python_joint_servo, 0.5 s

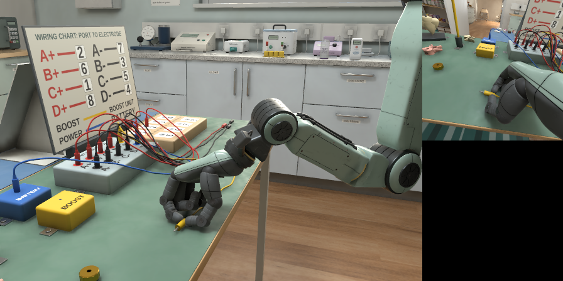R joints -41 -1 121 -15 -77 59, 483 320 717, 9 45 -89, 98 -19 0, 0, tips 24 42 128, 25 66 130, 8 53 80, -13 49 72. Torso joints 463. Base. Camera 236 881 1084, 31 -90 -30, -94 -33 1
arm.servo_j([-0.712, -0.024, 2.114, -0.258, -1.351, 1.028])
arm.gripper.move(0.000)
arm.move_thumb(0.024, 0.042, 0.128)
arm.move_index(0.025, 0.066, 0.130)
arm.move_middle(0.008, 0.053, 0.080)
arm.move_ring(-0.013, 0.049, 0.072)
torso.move(0.463)
base.move(0.000, 0.000, 0.000)

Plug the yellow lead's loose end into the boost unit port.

arm.servo_j([-0.703, -0.008, 2.154, -0.249, -1.404, 1.000])
arm.move_thumb(0.024, 0.052, 0.124)
arm.move_index(0.026, 0.059, 0.126)
arm.move_middle(0.008, 0.053, 0.076)
arm.move_ring(-0.013, 0.050, 0.068)
